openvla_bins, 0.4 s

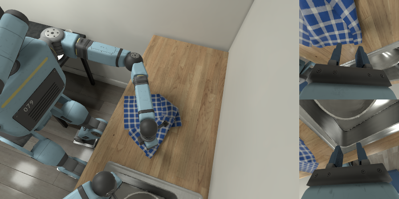R -154 369 740, -2 54 84, -63 65 -43, 39. L -7 212 887, -2 55 84, 43 76 -49, 40. Camera 944, 2 -54 -84

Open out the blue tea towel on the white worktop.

132 124 131 128 128 128 106 106 75 160 130 97 81 108
